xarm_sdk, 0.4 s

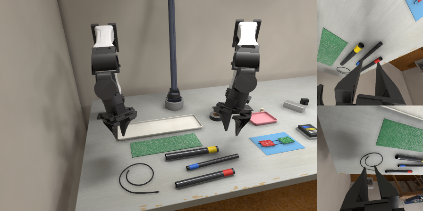R 406 -241 919, 25 22 -94, -54 84 5, 23. L 400 152 905, 24 -29 -93, 77 63 0, 38. Camera 989 -134 1325, -89 4 -46, 6 100 -3
right.set_servo_cartesian([405.7, -241.1, 918.9, 176.9, 19.1, -148.5])
right.set_gripper_position(259)
left.set_servo_cartesian([399.7, 152.5, 905.1, 179.9, 21.8, 129.3])
left.set_gripper_position(431)

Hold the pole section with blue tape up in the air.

right.set_servo_cartesian([477.9, -236.4, 880.0, 177.7, 21.1, -140.6])
left.set_servo_cartesian([439.4, 67.8, 882.3, 180.3, 20.6, 110.9])
